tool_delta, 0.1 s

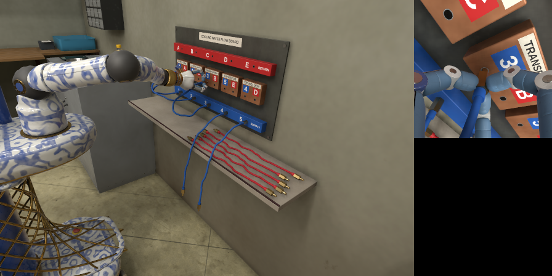R 1 318 1212, 77 22 60, 62 -50 -61, 11, tips 0 -14 131, 11 6 131, -11 6 131. Base. Camera 1314, 2 46 89, 100 -4 0

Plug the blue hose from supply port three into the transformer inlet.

R500500502500500500502t500522480i475485473m525482470 B500500500
